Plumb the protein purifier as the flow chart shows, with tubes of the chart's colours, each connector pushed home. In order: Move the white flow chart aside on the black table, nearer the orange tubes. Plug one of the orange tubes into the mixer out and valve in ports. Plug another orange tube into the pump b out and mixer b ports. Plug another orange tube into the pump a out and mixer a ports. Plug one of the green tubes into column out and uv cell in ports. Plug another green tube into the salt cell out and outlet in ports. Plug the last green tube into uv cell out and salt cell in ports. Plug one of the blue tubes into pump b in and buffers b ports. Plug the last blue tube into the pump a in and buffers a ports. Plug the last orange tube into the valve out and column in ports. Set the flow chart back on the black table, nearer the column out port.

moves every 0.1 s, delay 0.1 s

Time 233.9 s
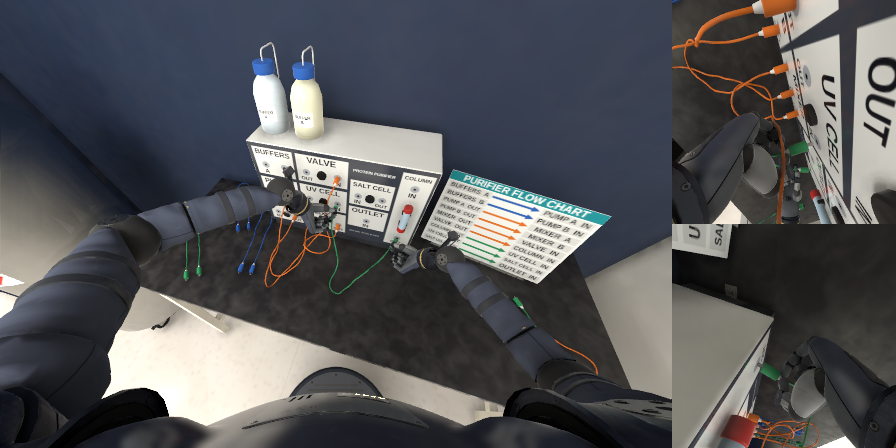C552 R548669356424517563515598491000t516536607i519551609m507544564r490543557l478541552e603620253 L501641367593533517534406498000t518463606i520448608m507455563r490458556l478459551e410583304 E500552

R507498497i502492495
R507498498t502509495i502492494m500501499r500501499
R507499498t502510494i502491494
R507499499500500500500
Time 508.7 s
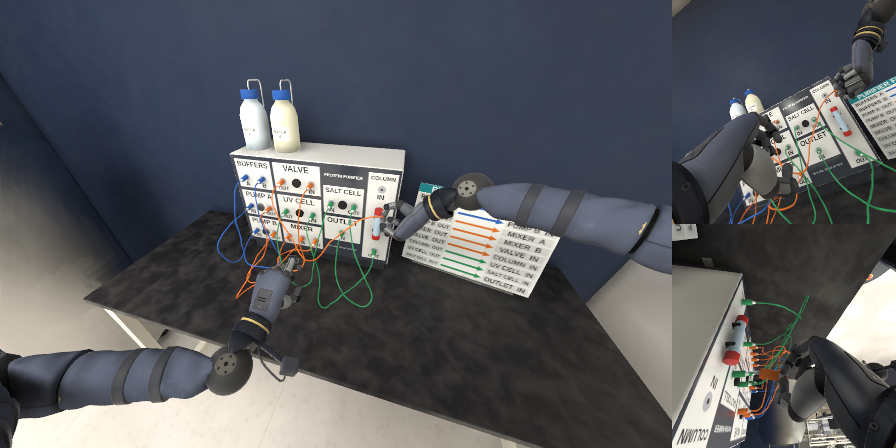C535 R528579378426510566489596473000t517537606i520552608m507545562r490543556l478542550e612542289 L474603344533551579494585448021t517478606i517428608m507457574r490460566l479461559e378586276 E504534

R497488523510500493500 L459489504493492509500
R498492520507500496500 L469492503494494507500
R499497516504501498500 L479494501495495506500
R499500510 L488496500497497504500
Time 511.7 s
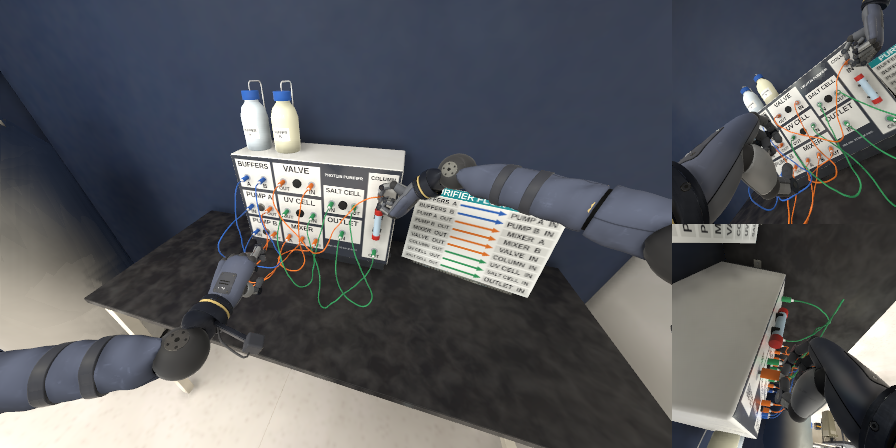C535 R529575394426508567496599484000t517537605i520553607m507545562r490543556l478542550e604543297 L458599345517562576490578438021t517478606i517428608m507457574r490460566l479461559e371576268 E504534

R506500511
hold
hold
L501501503
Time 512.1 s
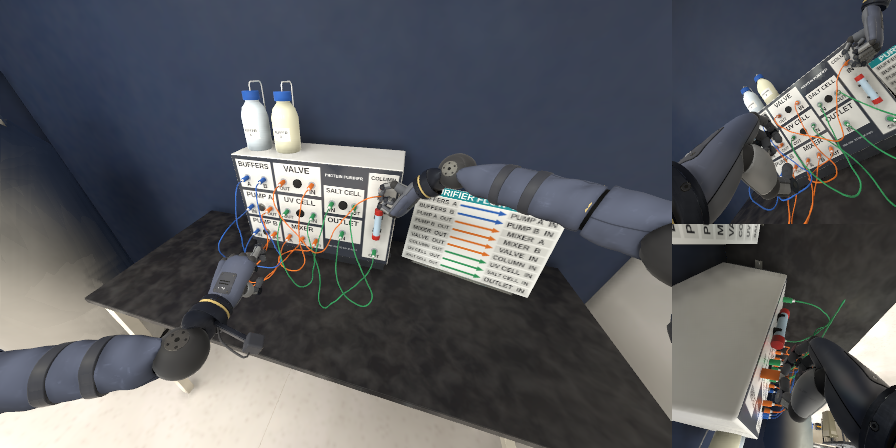C535 R529575394426508567496599484000t516537605i520553607m507545562r490543556l478542550e604543297 L458599345517562576490578438021t517478606i517428608m507457574r490460566l479461559e371576268 E504534

hold
hold
R504500505
R502500502
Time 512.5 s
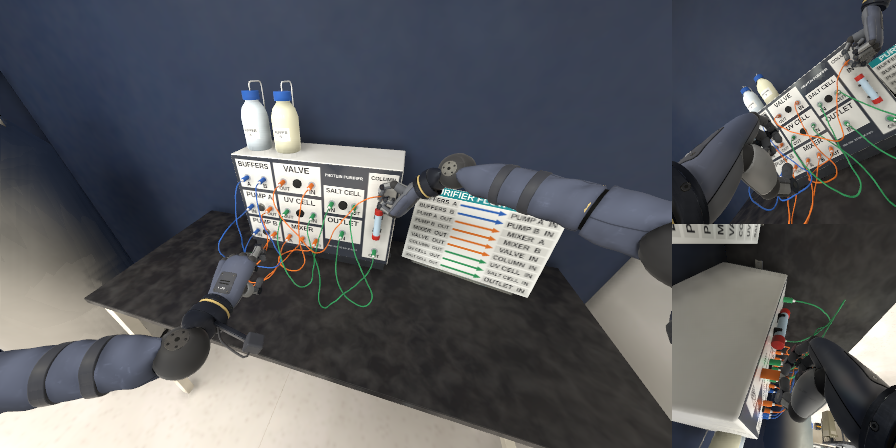C535 R529575394426508567496599484000t516537605i520553607m507545562r490543556l478542550e604543297 L458599345517562576490578438021t517478606i517428608m507457574r490460566l479461559e371576268 E504534

R501500499
R499500497
R499500497
R499500497
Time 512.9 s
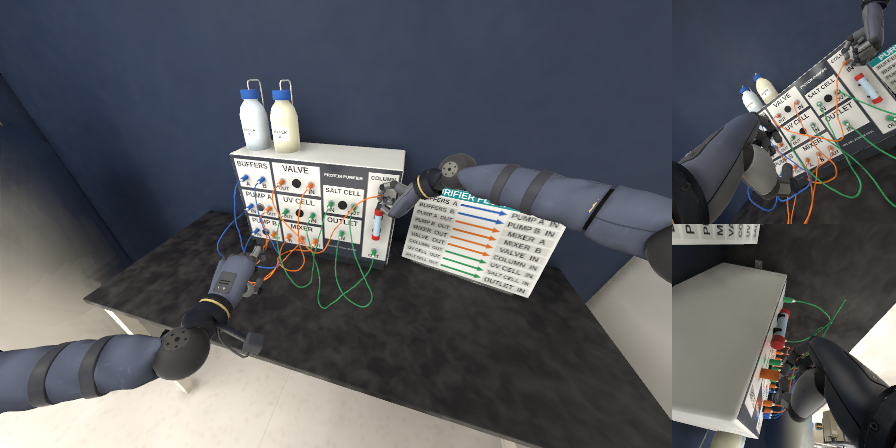C535 R529575393427508568496599484000t517537606i520552608m507545562r490543556l478542550e604542295 L458599345517563576490578438021t517478606i517428608m507457574r490460566l479461559e371576267 E504534

hold
hold
R500500498 L495498504498498504500
R500500497t501503498i500498497m500499503r500499502l500499501 L489497509495495508500
R501500497t500494501i498509500m500498507r500499503l501498505 L480495514490491514500
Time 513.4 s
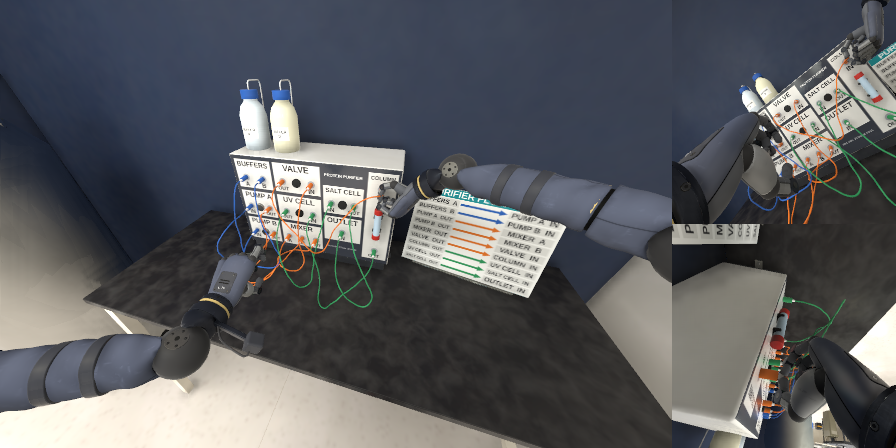C535 R529575393427508568496599484000t517537606i520552608m507545562r490543556l478542550e605542295 L456599346513565575488576436021t517478606i517428608m507457574r490460566l479461559e371574268 E504534

R503500495t499487501i497518500m500500508r500498508l501498508 L473492516485488518500
R509500491t499487500i497519501m500501507r500499505l501499504 L469489512480489519500e502477511
R517500486500499499500t499490500i498512500m500500506l500500502 L468487506475492518500
R531499480502495495500i499504500r500500502l500500502 L467484499472497513500
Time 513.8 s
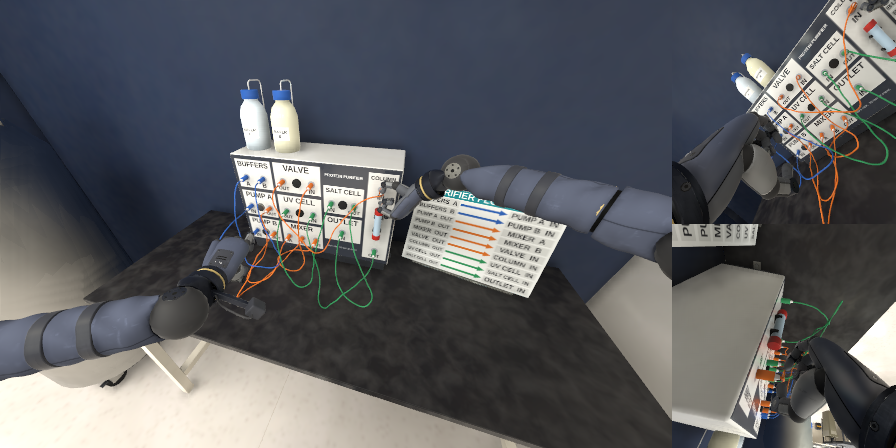C535 R532575390427508568496599484018t517524607i517570608m507544572r490541563l479540557e609542292 L443596351484581557483555418021t517478606i517428608m507457574r490460566l479461559e371566271 E504534

R543497475504489490500t500499500l500500502 L469484494472503507500
R553496476507482484500r500500502 L470484492474509500500
R560495480509476479500r500500502l500499501e519499479 L471484493476514494500
R564494486510472474500 L475486497482516490500
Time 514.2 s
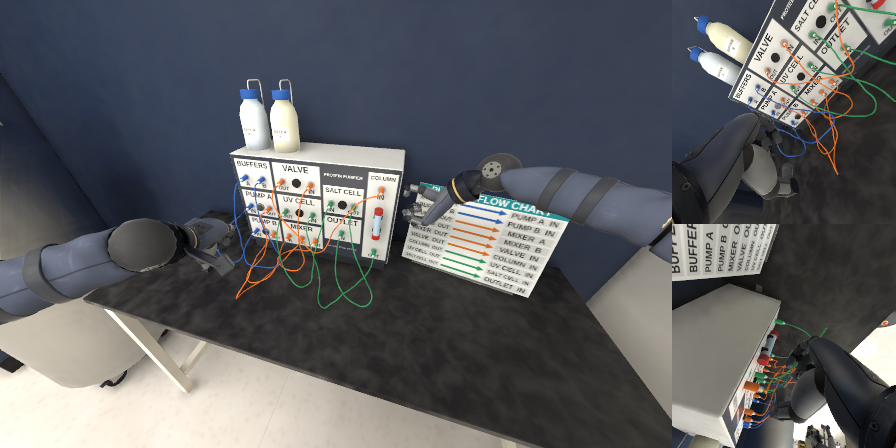C535 R550575380417517553516598493021t517522607i517572608m507543575r490541565l478540559e619543282 L429590348481595523473518405021t517478606i517428608m507457574r490460566l479461559e367559264 E504534

R564493490510470472500 L480489500488516488500
R564493492511469471500l501500500 L487494501493514490500
R564493493511468471500 L493497501497511492500
R563492493511468471500
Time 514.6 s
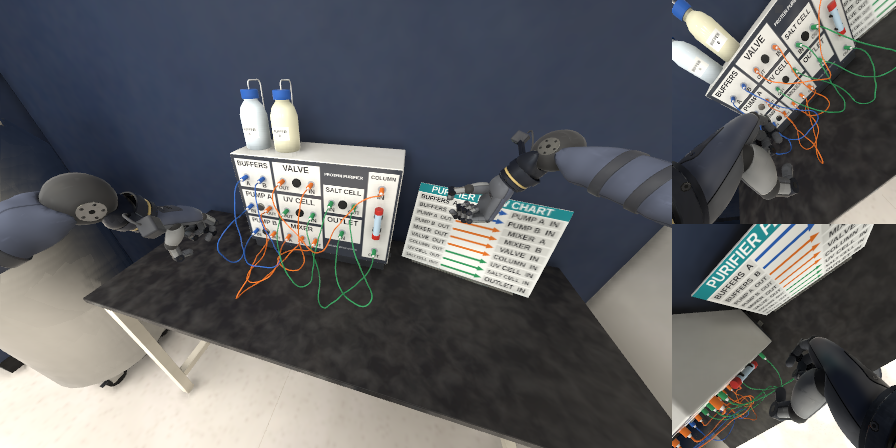C535 R578573374414546520550583524021t517522607i517572608m507543575r490541566l479539559e621541279 L423586347499599510455509411021t517478606i517428608m507457574r490460566l479461559e366558258 E504534

R561492492511469471500e499489497
R559493492511469471500e501489493
R556493492511470472500
R547494493510473475500
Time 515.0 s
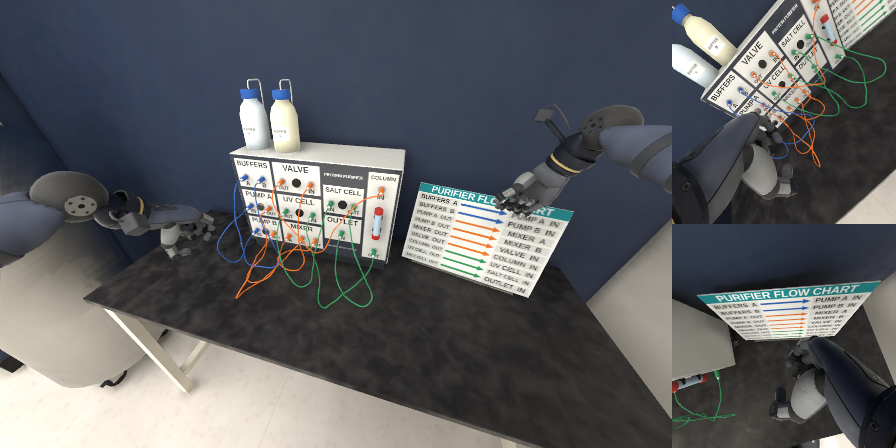C535 R605571370437577495559552561021t517522606i517572608m507543575r490541566l479539559e622537277 L422586347501599510453510412021t517478606i517428608m507457574r490460566l479461559e366558257 E504534

R536496494509478479500 L500500500
R522497496507484484500
R511498498504489489500
R504499499502494494500
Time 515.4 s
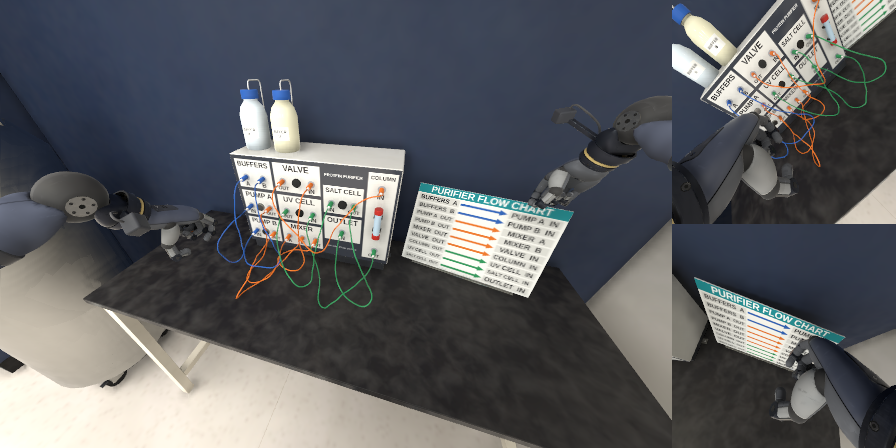C535 R619570368463592490549528582021t517522606i517572608m507543575r490541566l479539559e624537274 L422586348501599510453510412021t517478606i517428608m507457574r490460566l479461559e366558258 E504534

hold
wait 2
Rt500499501i500501502
Rt501495508i500508510m499501511r500498505l500500501
Rt502483516i501520516m498514534r499499523l501498514
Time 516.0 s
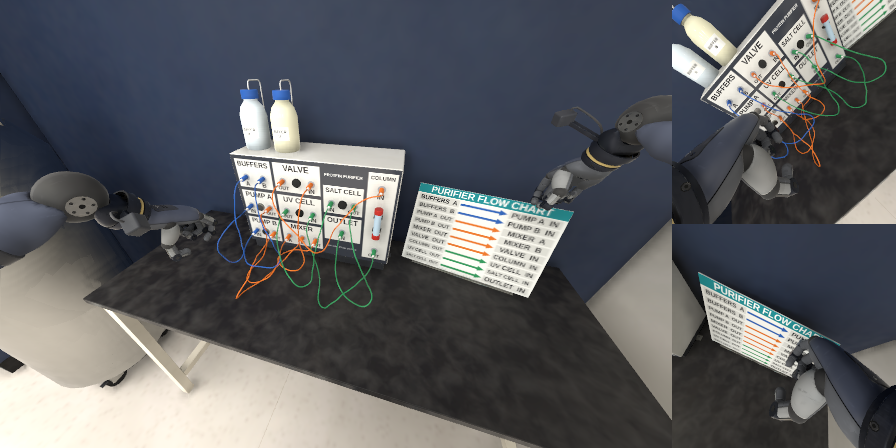C535 R620570368466594490547526584022t517522607i517573610m507543575r490541566l479539559e624537273 L422586348501599510453510412021t517478606i517428608m507457574r490460566l479461559e366558258 E504534

Rt499473515i502526513m498544547r496527550l499509538
Rt500473508i504520506m498557537r497561549l493541546
Rt498482501m500543515r498561529l492564527
R500500500t498492499i503506499m500525501r501536506l492553505
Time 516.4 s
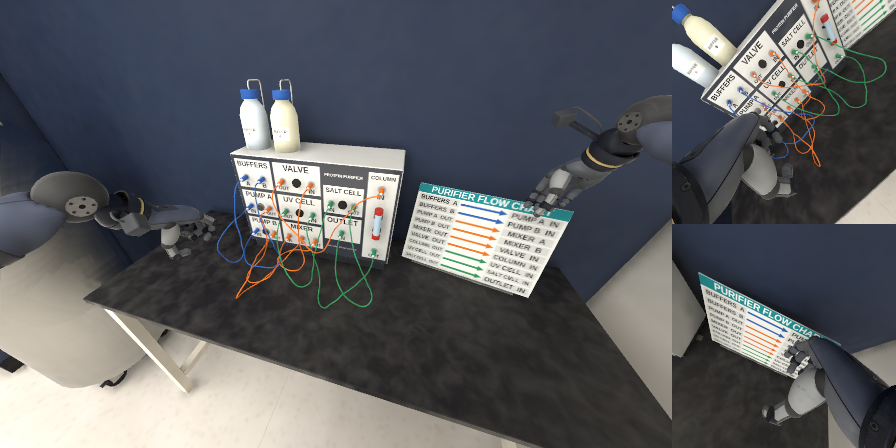C535 R620570368466594490547526584089t517492624i519602625m504591626r487580623l475562607e624537273 L422586348501599510453510412021t517478606i517428608m507457574r490460566l479461559e366558258 E504534

Rm500510499r501516498l499528493
Rl501509496
B504500500
R500500500l500502499 B515500500
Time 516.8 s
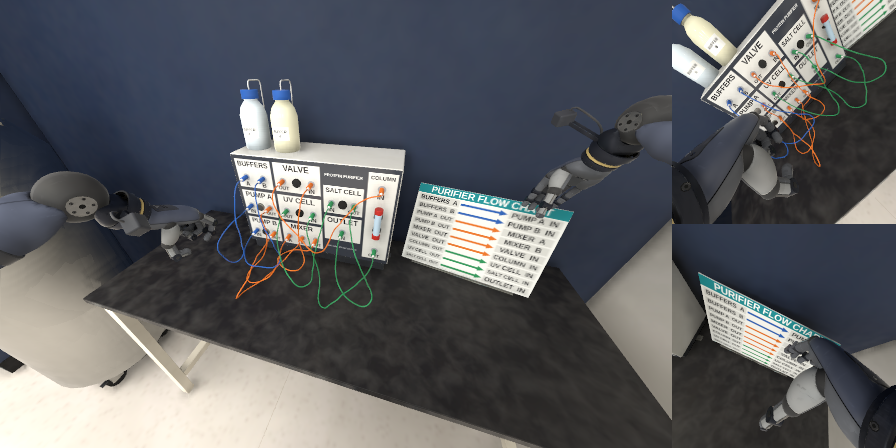C535 R620570368466594490547526584096t515488623i521606624m504606625r488606622l472603603e624537274 L422586348501599510453510412021t517478606i517428608m507457574r490460566l479461559e366558258 E504534

B531500500
L500502505499501500500 B544500500
B553500500
B555500499
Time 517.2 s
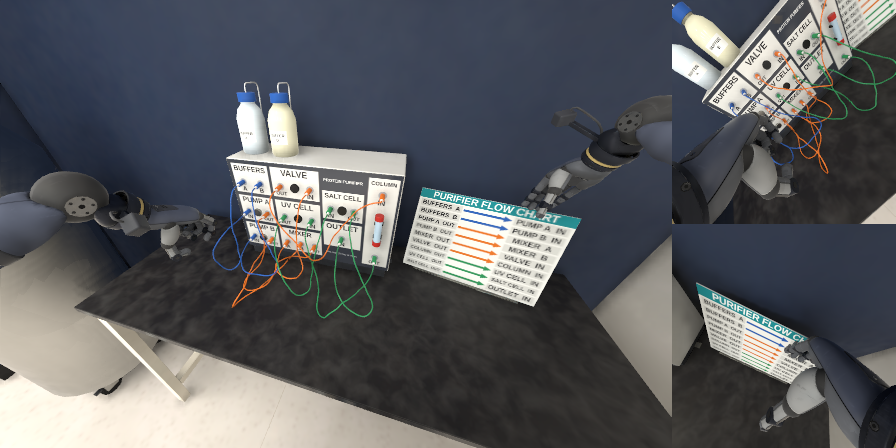C535 R620570368466594490547526584096t515488623i521606624m504606625r488606622l472605602e625537277 L422585348501599510452510413021t517478606i517428608m507457574r490460566l479461559e366558261 E504534

B550500499
B540500500
B526500500
B511500500
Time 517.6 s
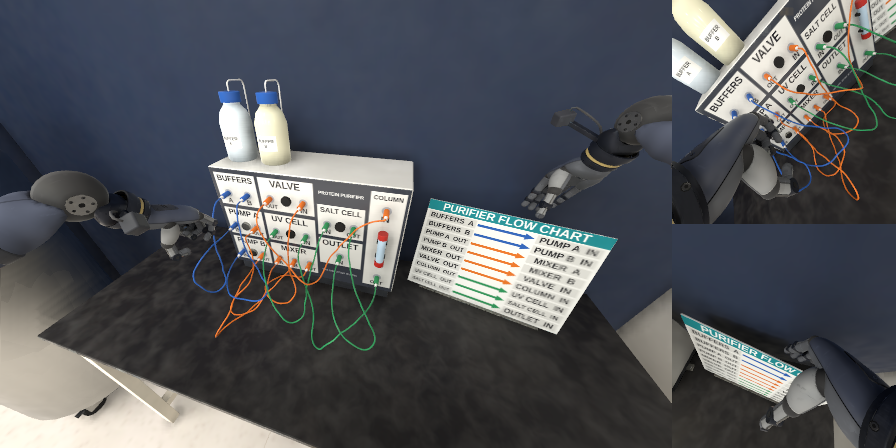C535 R620570368466594490547526584096t515488623i521606624m504606625r488606622l472605602e624537273 L422586347501600509452509413021t517478606i517428608m507457574r490460566l479461559e366558258 E504534

hold
hold
hold
L500501501
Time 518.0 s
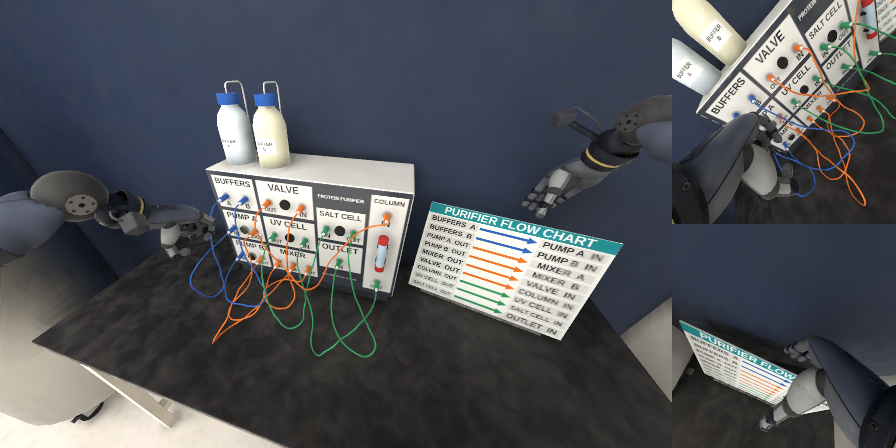C535 R620570368466594490547526584096t515488623i521606624m504606625r488606622l472605602e624537274 L422585348502599510452509413021t517478606i517428608m507457574r490460566l479461559e366558259 E504534

hold
hold
hold
R500499499t500501500i500499500m500499500l500499500
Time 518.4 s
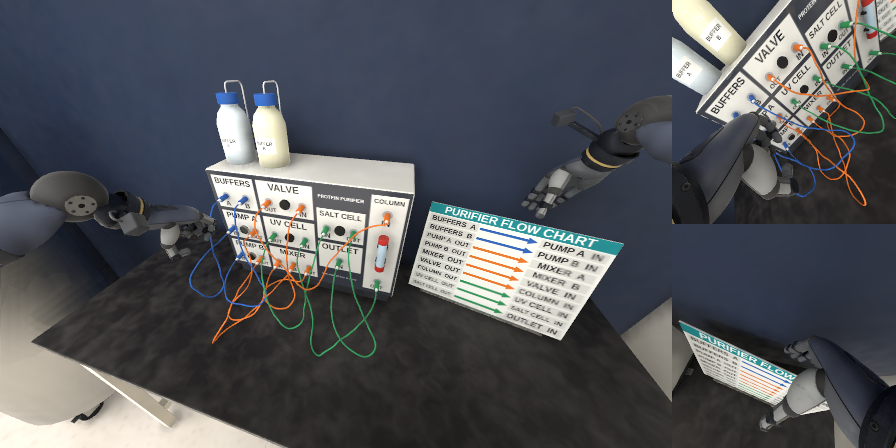C535 R620570368466594490547526584096t515488623i521606624m504606625r488606622l472605602e624537273 L422586347501600510452509413021t517478606i517428608m507457574r490460566l479461559e366558257 E504534

R500502504t500505501i500495501m500495500r500496500l500496502
R500505510t500506501i500494501l500497502
R501510515500499500500t500509501i500492501m500495500r500496500
R501513516i500494500m500494500r500496500
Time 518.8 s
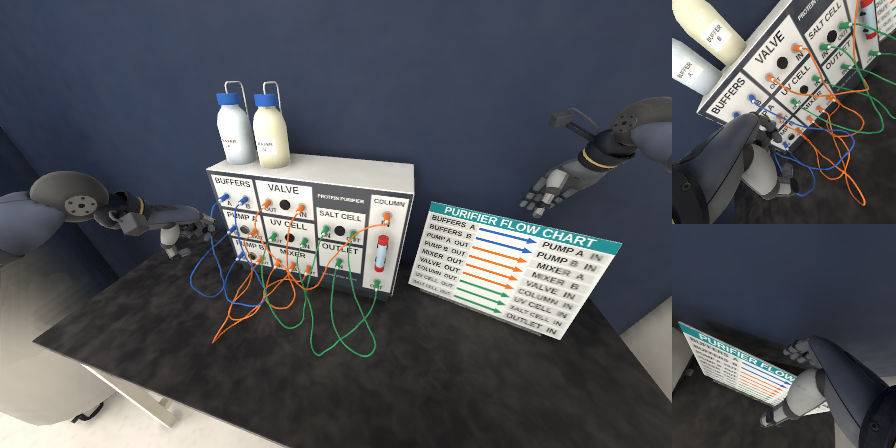C535 R620571370466594490547526584093t515493624i521600625m504602625r488603622l472602604e622538277 L422586347501600510452509413021t517478606i517428608m507457574r490460566l479461559e366558258 E504534

R500517513500499500500t500506500i500495500r500496500l500497501
R499520510500499500500t500505500i500495500m500495500r500496500l500496502
R499522504500499500500t500505500i500495500m500495500r500496500l500498501
R498522500t500506500i500495500m500495500r500496500l500501500
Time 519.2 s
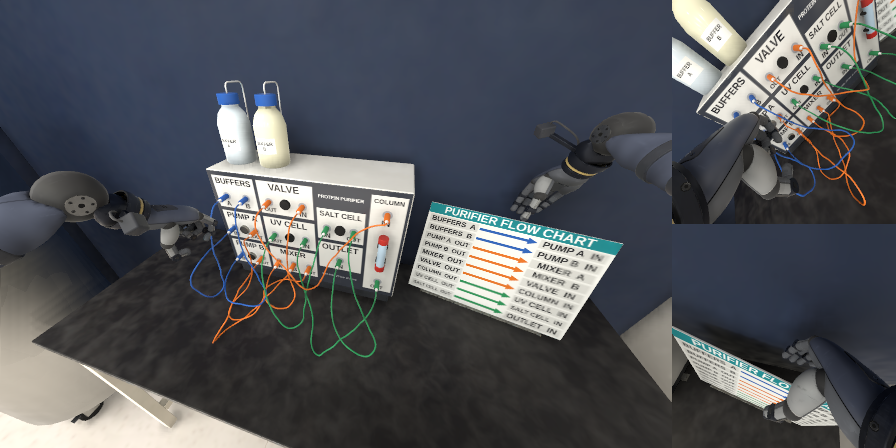C535 R620579376466594489545526585078t515501624i521593625m504595625r488598622l472598605e620541280 L422586347502600510452509413021t517478606i517428608m507457574r490460566l479461559e366558258 E504534

R498521497t500505500i500495500m500495500r500496500l500499501
R498519496t500505500i500495500m500495500r500496500
R498515496t500505500i500495500m500495500r500496500l501497501
R499510498i500495500m500495500r500495500
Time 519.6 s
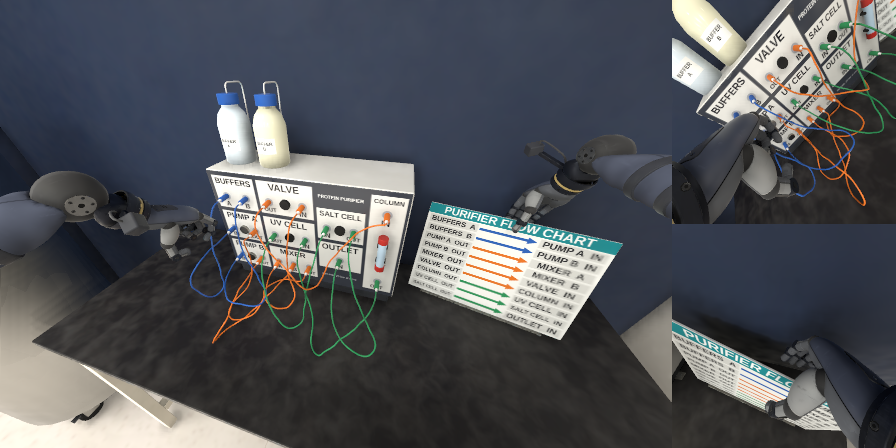C535 R619588375466594489545526585065t515507624i521586625m504589625r488593622l472597606e623545278 L422586347502600510452509413021t517478606i517428608m507457574r490460566l479461559e366558258 E504534

R499505499t500504500i500495500m500495500r500495500
Rt500504500i500495500m500495500r500495500l500494503
Rt500504500i500495500m500495500r500495500l500487503
Rt500503500i500495500m500495500r500495500l500489502
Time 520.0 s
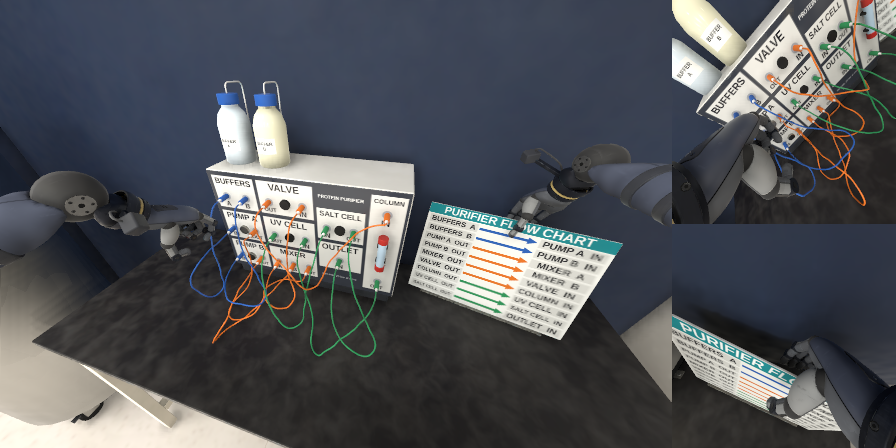C535 R619590374466594489545526585054t515512624i521580625m504583625r488587622l472593608e623545278 L422586347502600510452509413021t517478606i517428608m507457574r490460566l479461559e366558258 E504534

Rt500503500i500495500m500495500r500495500
Rt500503500i500495500m500495500r500495500l500496500
Rt500503500i500495500m500495500r499495500l500495500
Rt500504500i500495500m500495500r499495500l500495500
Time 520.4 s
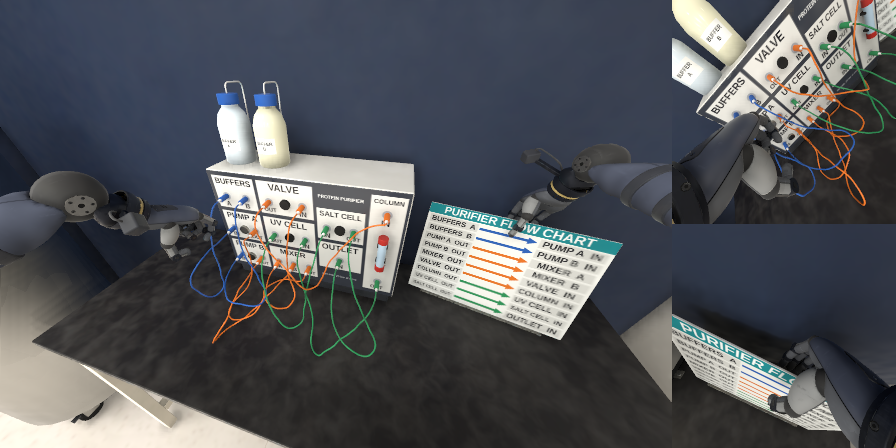C535 R619590374466594489545526585044t515516624i521574625m504576625r488580622l473582609e623545278 L422586347501600510452509413021t517478606i517428608m507457574r490460566l479461559e366558258 E504534

Rt500504500i500495500m500495500r500495500l500495500
Rt500504500i500495500m500495500r500495500l500495500
Rt500504500i500495500m500495500r500495500l500495500
Rt500504500i500495500m500495500r500495500l500495500
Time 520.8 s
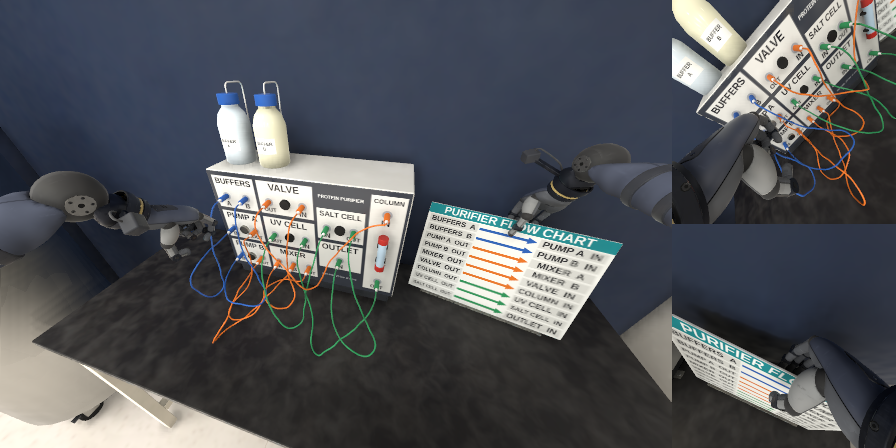C535 R619590374466594489545526585033t515520624i521567625m504570625r487574622l472575609e623545278 L422586347502600510452509413021t517478606i517428608m507457574r490460566l479461559e366558258 E504534

Rt500504500i500495500m500495500r500495500l500495500
Rt499504500i500495500m500495500r500495500l500495500
Rt499505500i500495500m500495500r500495500l500495500
Rt500505500i500495500m500495500r500495500l500495500
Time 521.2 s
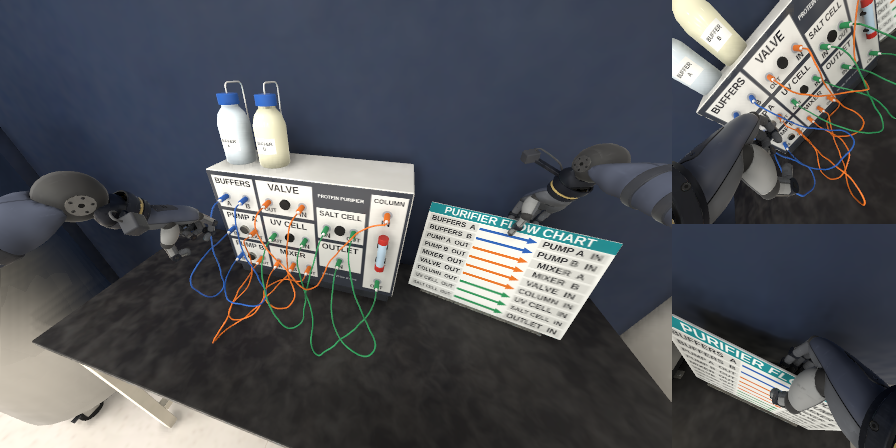C535 R619590374466594489545526585023t515525624i521561625m504564625r487568622l472569609e623545278 L422586347502600510452509413021t517478606i517428608m507457574r490460566l479461559e366558258 E504534

Rt500505500i500495500m500495500r500495500l500495500
Rt500505500i500494500m500495500r500494500l500495500
Rt500505500i500494500m500495500r500494500l500495500
Rt500505500i500499500m500495500r500494500l500495500
